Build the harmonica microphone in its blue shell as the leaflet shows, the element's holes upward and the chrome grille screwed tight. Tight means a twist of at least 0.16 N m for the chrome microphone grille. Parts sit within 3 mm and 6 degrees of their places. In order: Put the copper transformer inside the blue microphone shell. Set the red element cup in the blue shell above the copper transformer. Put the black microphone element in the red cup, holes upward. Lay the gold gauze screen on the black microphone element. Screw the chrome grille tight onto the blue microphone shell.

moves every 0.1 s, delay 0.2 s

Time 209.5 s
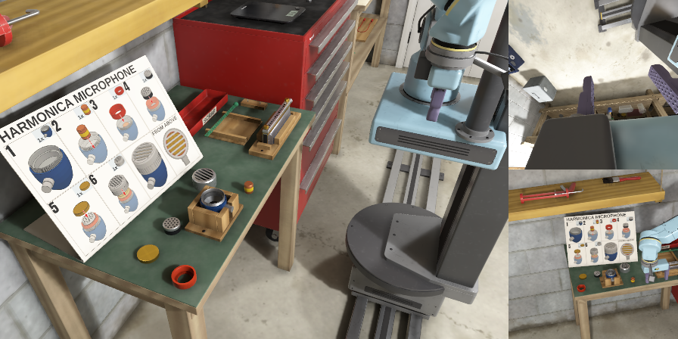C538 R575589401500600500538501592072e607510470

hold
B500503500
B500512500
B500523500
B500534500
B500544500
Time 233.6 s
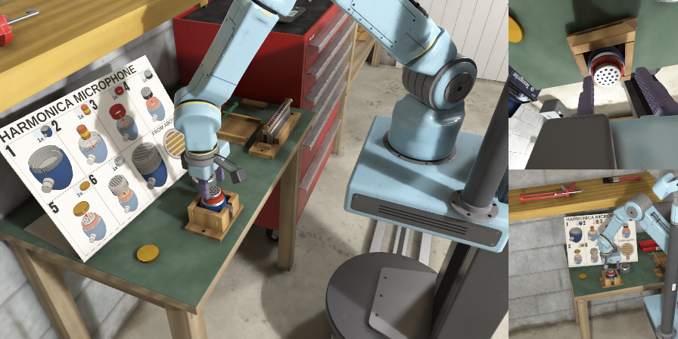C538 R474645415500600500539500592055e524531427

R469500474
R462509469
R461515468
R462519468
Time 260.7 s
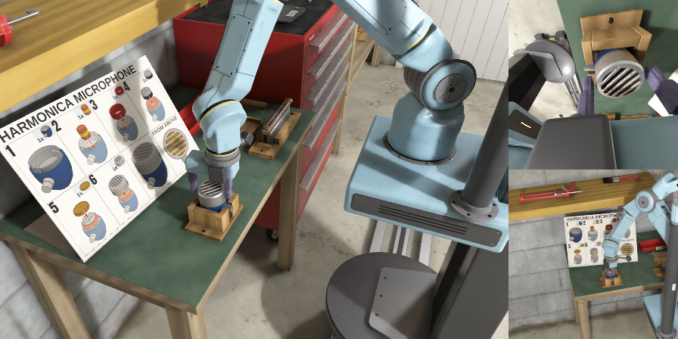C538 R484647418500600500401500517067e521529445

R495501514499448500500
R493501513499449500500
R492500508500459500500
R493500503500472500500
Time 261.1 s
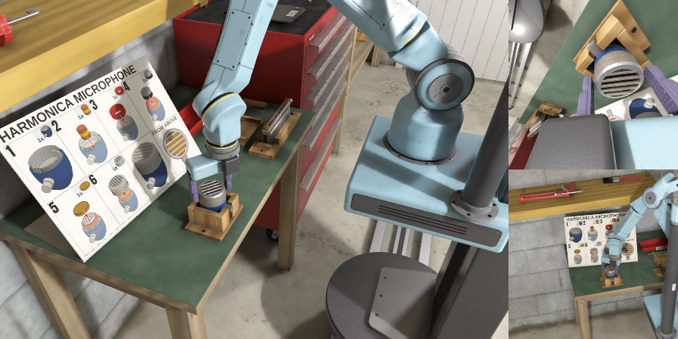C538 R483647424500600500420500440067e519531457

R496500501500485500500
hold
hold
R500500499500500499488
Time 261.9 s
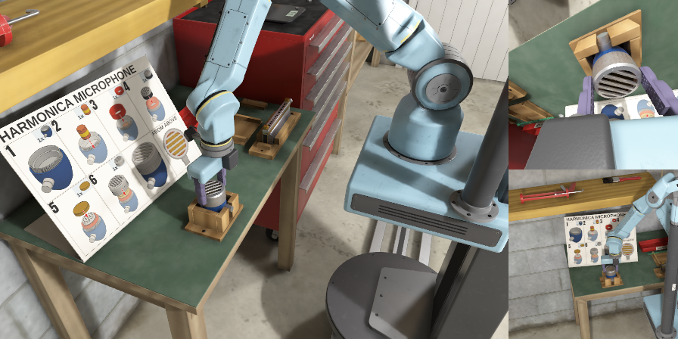C538 R480648425500600500447500415058e517534464

hold
R500500500500501500500
R501500499500509500500
R503500497500520500500
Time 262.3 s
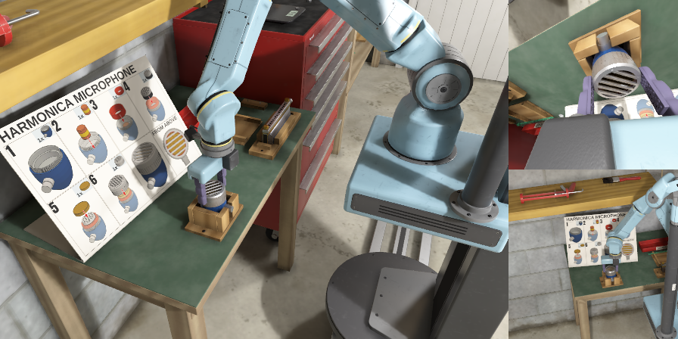C538 R481648425500600500447500415058e517534463

R506500494500533500500
R506500491500544500500
R505500489500548500500
R503500488500550500500
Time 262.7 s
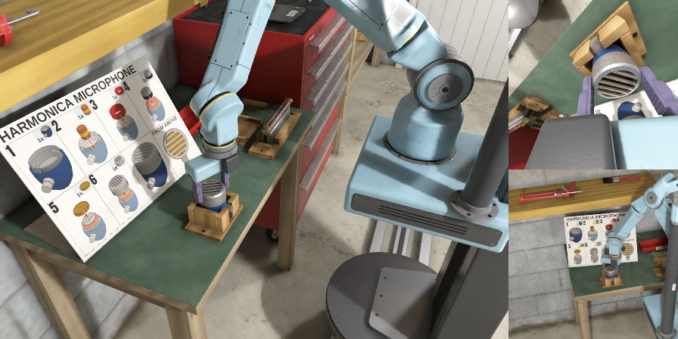C538 R482648423500600500419500441058e518532460

R501500487500550500500
R499500487500551500500
R496500487500551500500
R494500488500550500500
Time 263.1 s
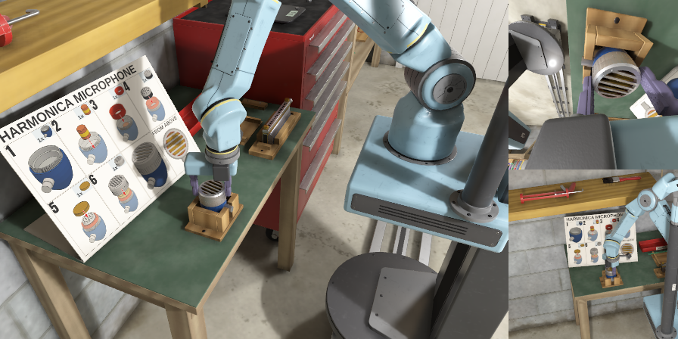C538 R484648418500600500401500512058e520530449

R492500490500550500500
R490500491500551500500
R489500493500550501500
R488500495500549501500
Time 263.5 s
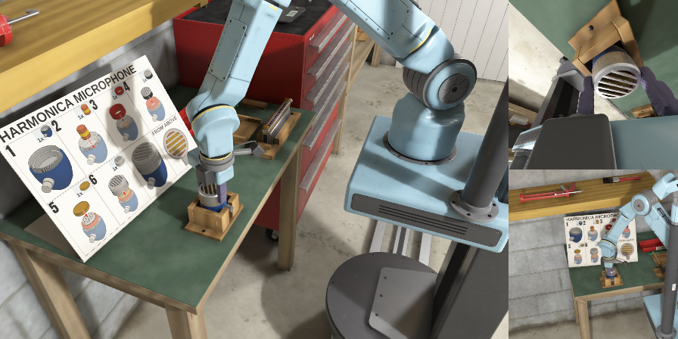C538 R481648414500600500430500572058e522530438

R487500497500549501500
R487500500500549501500
R487500502500551501500
R488500505500550500500
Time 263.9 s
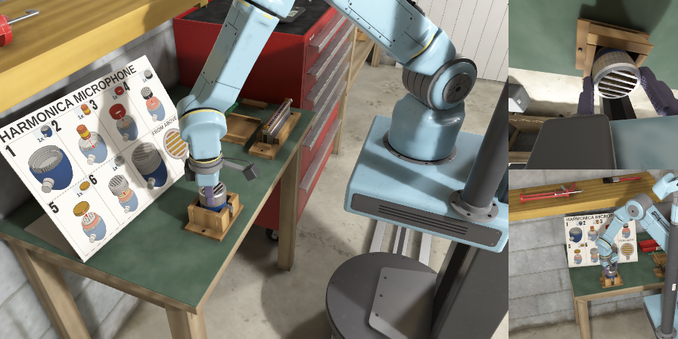C538 R476648412500600501498499600058e522532430

R489500507500550501500
R490500508500549501500
R492500510500550501500
R494500511500549501500
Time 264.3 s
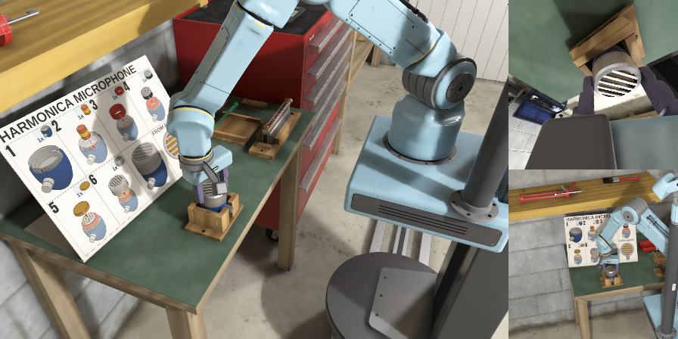C538 R471648415501600500575499566058e523534423

R496500512500550501500
R498500512501551501500
R501500512501551501500
R503499511501550501500
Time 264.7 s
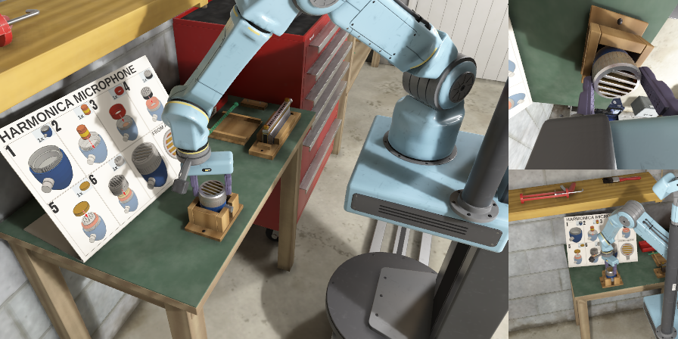C538 R470648420501600500600499496058e524537418

R505500510500550501500
R507500509500549501500
R506500506501541501500
R505500504501529500500
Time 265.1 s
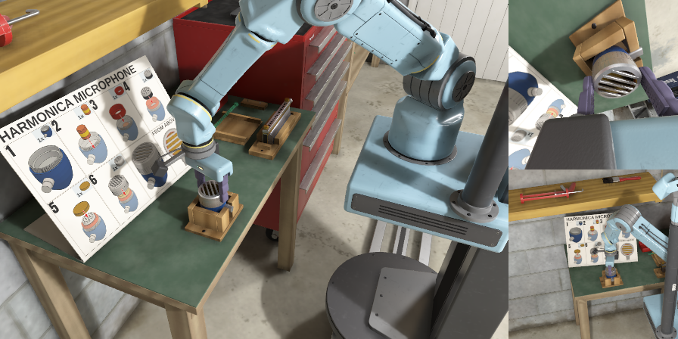C538 R472648425501600500570499429058e526538411

R504500503500522500500
R504500502500521501500
R504500502500520501500
R503500501500518500500
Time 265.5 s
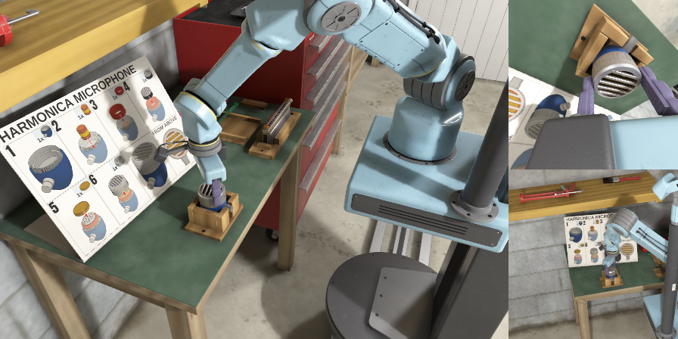C538 R474648426500600500535500406058e528540405

R503500501499517500500
R503500501499516500500
R502500500500511500500
hold
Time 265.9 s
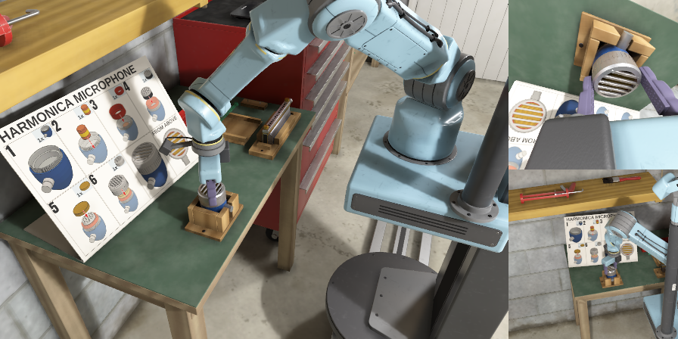C538 R476648427499600500511500401059e530541402

hold
R501500500499502499504
hold
R501500500499502500511
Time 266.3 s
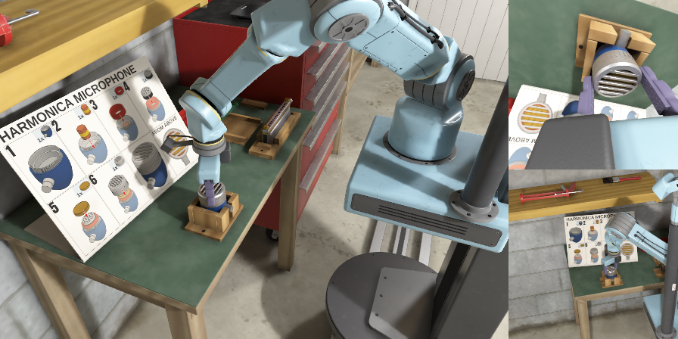C538 R476648427499600501505501400058e531541401

hold
R500500500
hold
R500498501
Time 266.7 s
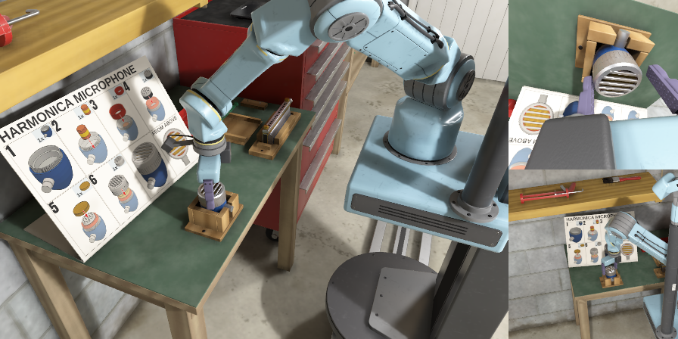C538 R476648427499600500503500400070e531541401

R500493502
R500486503
R500478502
R500472501
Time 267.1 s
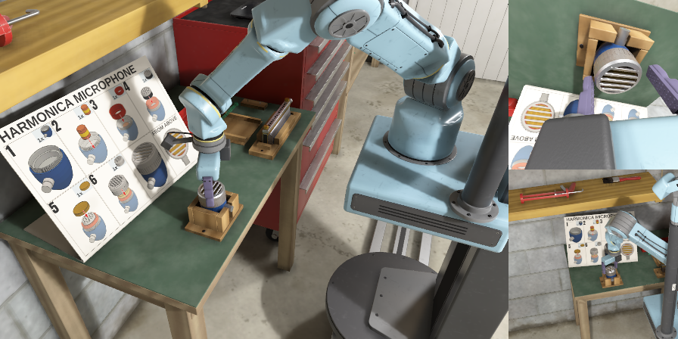C538 R476646427500600500503500400070e531540402

R500472500
R500476500
R500483500
R500490500
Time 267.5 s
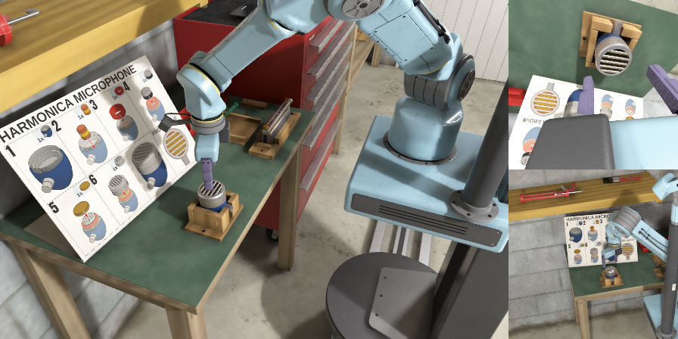C538 R476634428499600500503500400070e536534403

R499496500
hold
R500500500
hold
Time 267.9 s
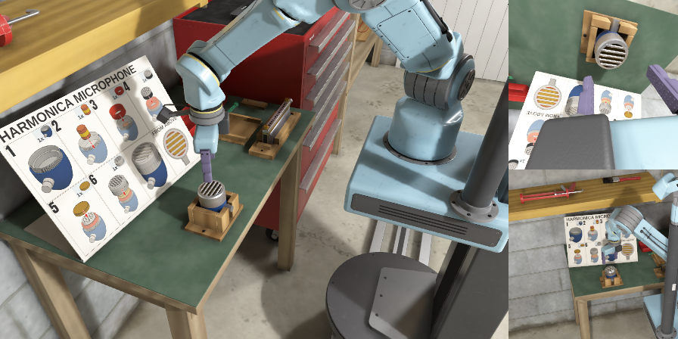C538 R476630428500600500503500400070e538532403

hold
hold
hold
hold
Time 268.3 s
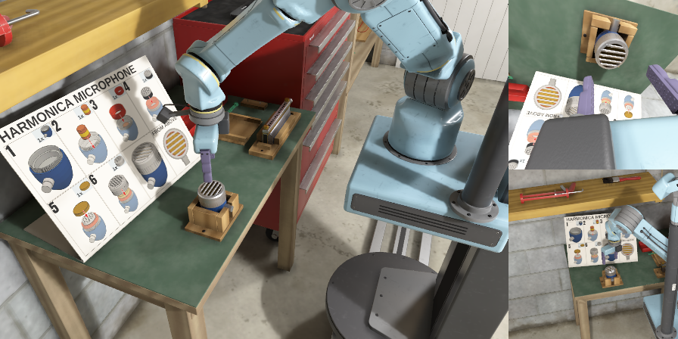C538 R476630428500600500503500400070e538532403

hold
hold
hold
hold
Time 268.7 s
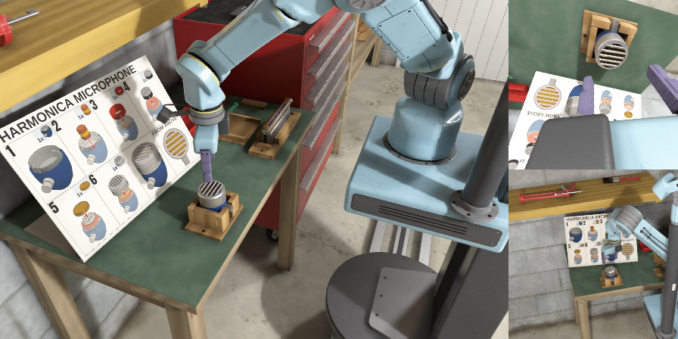C538 R476630428500600500503500400070e538532403

done
